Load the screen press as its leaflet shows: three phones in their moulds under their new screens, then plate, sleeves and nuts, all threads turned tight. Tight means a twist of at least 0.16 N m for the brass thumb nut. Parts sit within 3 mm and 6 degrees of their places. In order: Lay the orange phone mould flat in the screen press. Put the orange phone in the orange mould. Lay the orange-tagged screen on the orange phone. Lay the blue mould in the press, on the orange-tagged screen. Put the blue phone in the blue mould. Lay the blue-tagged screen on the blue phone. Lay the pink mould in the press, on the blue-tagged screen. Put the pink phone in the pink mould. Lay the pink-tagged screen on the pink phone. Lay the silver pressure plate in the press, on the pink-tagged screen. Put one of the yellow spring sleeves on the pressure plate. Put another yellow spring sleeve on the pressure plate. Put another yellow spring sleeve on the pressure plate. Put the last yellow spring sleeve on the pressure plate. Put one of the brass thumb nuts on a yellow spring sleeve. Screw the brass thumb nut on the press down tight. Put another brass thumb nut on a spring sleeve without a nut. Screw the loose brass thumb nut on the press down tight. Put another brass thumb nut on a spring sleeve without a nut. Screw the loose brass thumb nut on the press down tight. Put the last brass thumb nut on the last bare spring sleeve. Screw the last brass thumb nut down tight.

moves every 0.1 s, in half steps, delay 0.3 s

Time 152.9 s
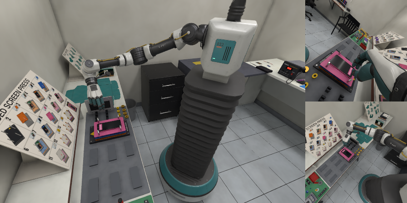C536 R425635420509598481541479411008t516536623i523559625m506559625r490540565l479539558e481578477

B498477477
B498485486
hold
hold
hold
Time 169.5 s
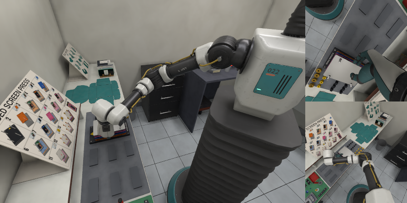C536 R446644387477559578505580441032t515524624i524571625m506572625r490541562l478540557e507586420

R547512483483556525500r500500502
R547512483481556526500r500500502
R545512483481556526500l500499501
R545512483479556525500
R544512482479554525500
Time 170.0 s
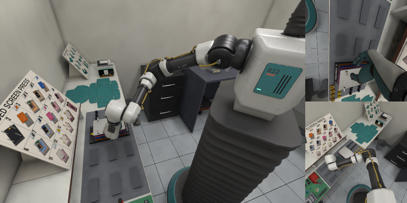C536 R458647383499567574461568438030t515524624i524569625m506570625r490541565l479540559e507580428

R544510482479554525500
R544512482477554526500
R543512484476554524500
R542512485476554524500
R542512485476554524500
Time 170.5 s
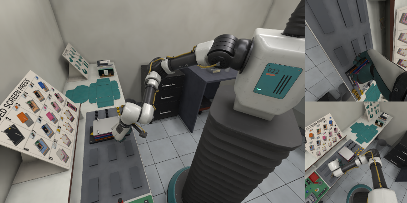C536 R469651378514581558422545456030t515524624i524569625m506570625r490541566l478539560e511579434

R541512483476552524500
R539512484476552524500
R537512485474552525500
R538514487473552523500
R536512488473550523500
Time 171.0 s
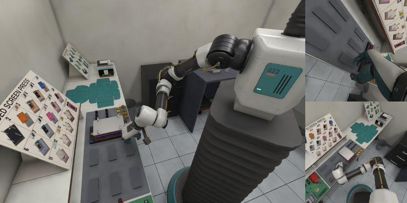C536 R480655374516593532403520490030t515524624i524569625m506570625r490541566l478539560e525592436

R533512489476546520500
R526510490480538518500
R520508491486528513500
R512504492493516508500
hold
